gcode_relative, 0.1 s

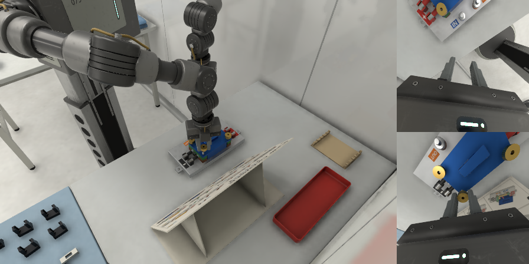R 567 -53 100, 0 0 -100, 76 65 1, 24. L 440 140 173, 0 0 -100, -93 -36 0, 36. Base. Camera 873 -543 797, -38 57 -73, 85 53 -2

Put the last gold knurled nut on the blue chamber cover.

T1 G91 G1 X-0.3 Y-0.3 Z-4.1 A0.0 B0.0 C0.0 S0.0
